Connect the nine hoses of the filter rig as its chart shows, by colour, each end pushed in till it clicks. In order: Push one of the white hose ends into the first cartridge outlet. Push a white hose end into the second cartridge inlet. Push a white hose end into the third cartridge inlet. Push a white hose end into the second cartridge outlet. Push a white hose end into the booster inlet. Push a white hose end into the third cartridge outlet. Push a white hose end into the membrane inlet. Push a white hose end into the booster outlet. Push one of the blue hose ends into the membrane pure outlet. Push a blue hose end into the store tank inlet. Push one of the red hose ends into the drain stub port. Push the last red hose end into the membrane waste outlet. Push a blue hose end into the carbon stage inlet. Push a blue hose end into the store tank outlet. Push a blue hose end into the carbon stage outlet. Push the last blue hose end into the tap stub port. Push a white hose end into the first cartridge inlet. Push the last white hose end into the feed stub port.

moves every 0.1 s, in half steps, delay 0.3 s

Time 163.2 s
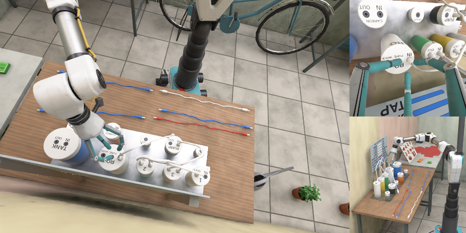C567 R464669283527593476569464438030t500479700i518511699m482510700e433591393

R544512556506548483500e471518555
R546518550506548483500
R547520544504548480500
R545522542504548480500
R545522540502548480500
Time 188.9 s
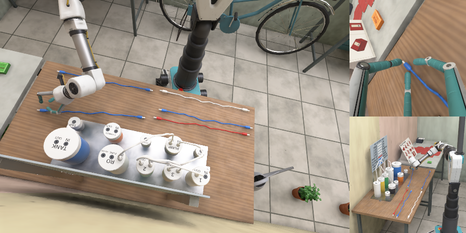C567 R373716346425566502566575499029t500479700i518510700m482510700e420622424

hold
hold
hold
hold
hold
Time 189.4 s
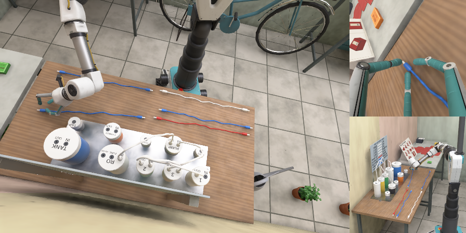C567 R371718345425566502566575499029t500479700i518510700m482510700e421624424

R502494502
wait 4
R491500495
R477502487500500502500
R468508482
R466514482
R475520487498500502500
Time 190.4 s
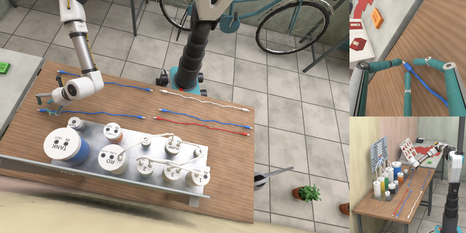C567 R371718345425566502566575499029t500479700i518510700m482510700e421624424

R485524492
R496524498
R500520500500500502500t500504500i497499500m503498500
R504516502t500504499i497498499m504498499
R506514503t500509497i490495497m510494497
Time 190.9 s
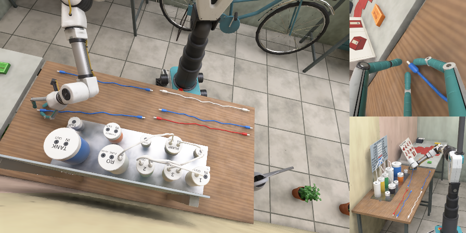C567 R365721341424565502565576499029t500479700i518510700m482510700e423630421

Rt500502500i499501500m501501500
Rt500505499i494499499m506498499
Rt500508498i489496497m511496497
Rt500501501i503504502m498504502
R502500502t500499501i499503501m501502501
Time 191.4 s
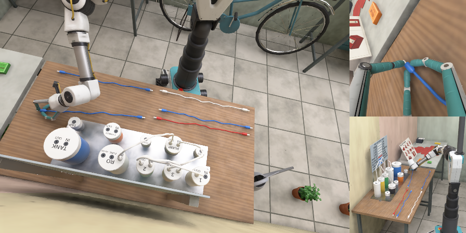C567 R365725341424565502565576499015t500485698i513505698m488505698e424633420

Rt500505499i492499498m508498498
Rt500512495i484494494m516494494
Rt500513495i482493494m518493493
R502496502i483494494
R502492502t500510496
R502482502
R502474502t500509497i483494493
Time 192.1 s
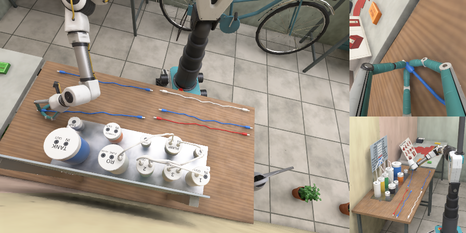C567 R365725341424564502564577499009t500490698i511503698m490503698e424633420

R502462502
R502460502t500505499i482493493m518493493
R502468502
hold
R502490502m519494492
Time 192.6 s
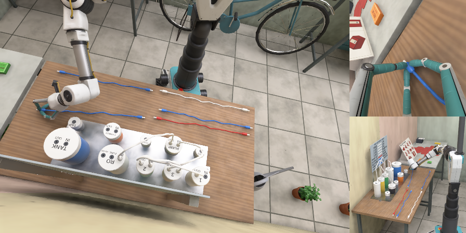C567 R365722341424565501565576499008t500493696i511504698m490504698e423631421

hold
hold
Ri481494492
hold
Rm520495492
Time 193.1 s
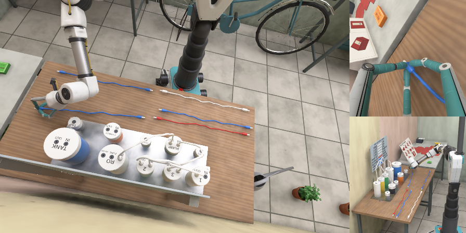C567 R365719341424565502565576499008t500492697i511504698m490504698e422628422

hold
hold
hold
Rt500504499i480495492
hold
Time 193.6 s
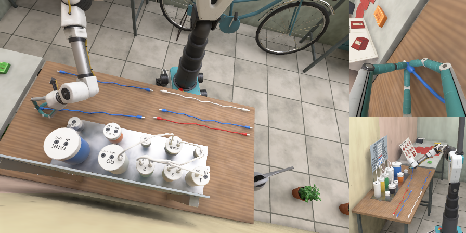C567 R365719341424565502565576499008t500492697i511504698m490504698e422628422

hold
hold
R504470500500502496500m521495492
R508444499499504492500
R524412489498506484500i480495492
R545400479499508476500m520496492
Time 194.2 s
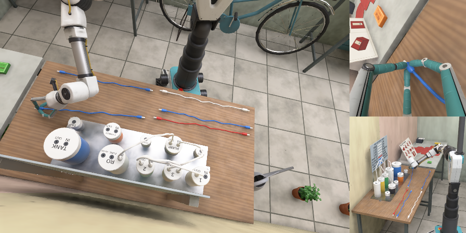C567 R365719341424565502565576499008t500492697i511504698m490504698e422628422

R569396464498512466500i480496492
R584400456499514460500
R592408453497516455500t500503499m521495492
R596416453496516453500i479495492
R596426453496516451500
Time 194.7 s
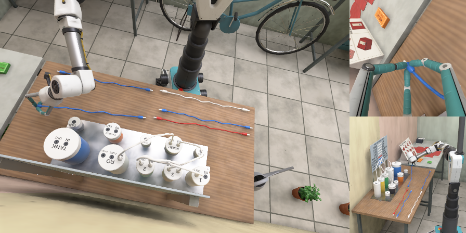C567 R370706339430572503571570496008t500492697i511504698m490504698e420620422

R594432453494516451500m521496492e520516452
R592438455494516453500t500502500e521512446
R592442457494516453500
R592444457492516453500
R590446457492516453500
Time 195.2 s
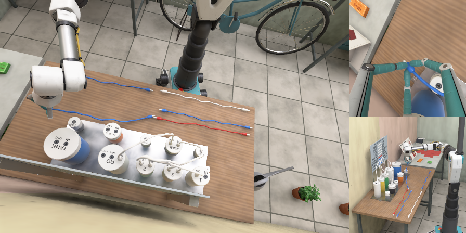C567 R392690328460591508590541484008t500493697i511505698m490505698e422621415

R590450457490516452500i479496492
R588452454489516454500
R589454450488516454500
R591456447488516454500t500502500
R594458441486516454500
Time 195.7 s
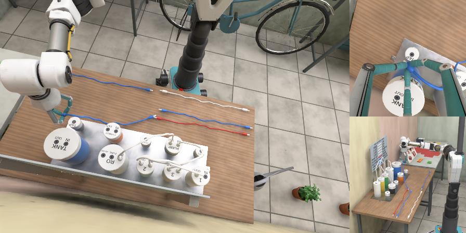C567 R412680318493600505596509472008t500492697i511505698m490505698e426622406

R594462437486516454500
R594468427483514456500
R590476420483514458500m521496491
R585484418485512462500
R576492421486510468500t500501499
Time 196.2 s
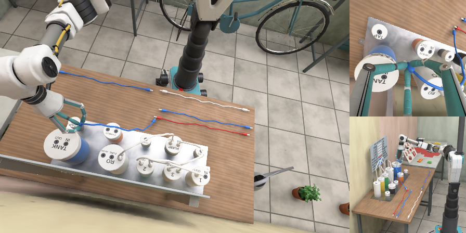C567 R431672307521598496590479463008t500492698i511505698m490505698e431624398

R569500428489508474500
R562508437490508481500
R552518452m521496492
R545526465
R535528480
